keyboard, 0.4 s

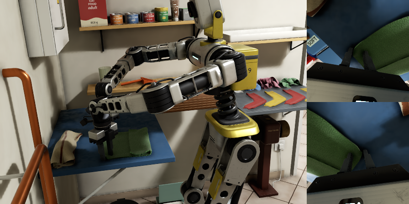R -232 574 1311, 3 100 -3, -78 4 62, 33. L -214 574 1098, 2 100 4, 60 -4 80, 32. Base. Camera 588, -2 31 95, 100 5 0

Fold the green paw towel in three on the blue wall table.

R> d5 s4 k1 l1 x13 L> d4 w5 i1 x13
